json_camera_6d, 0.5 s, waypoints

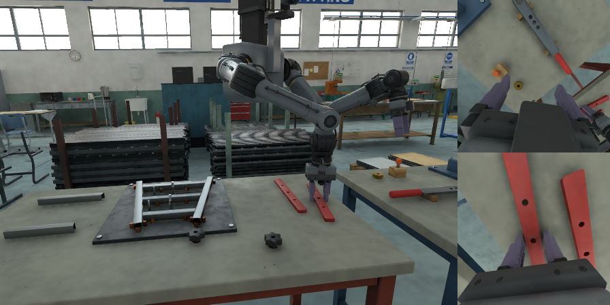R 323 161 959, 2 97 25, -100 0 9, 39. L 681 -81 1045, 15 99 4, -68 13 -72, 94. Base. Camera 409, -2 -97 -25
{"right": {"position": [0.323, 0.161, 0.959], "rotation": [-0.091, 0.254, -0.963, -0.996, 0.000, 0.094], "gripper": 0.039}, "left": {"position": [0.681, -0.081, 1.045], "rotation": [0.716, -0.078, -0.694, -0.683, 0.130, -0.719], "gripper": 0.094}, "base": [0.000, 0.000, 0.000]}

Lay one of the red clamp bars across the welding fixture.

{"right": {"position": [0.324, 0.151, 0.956], "rotation": [-0.091, 0.254, -0.963, -0.996, -0.001, 0.093], "gripper": 0.000}, "left": {"position": [0.681, -0.081, 1.045], "rotation": [0.716, -0.078, -0.694, -0.682, 0.130, -0.719], "gripper": 0.094}, "base": [0.000, 0.000, 0.000]}
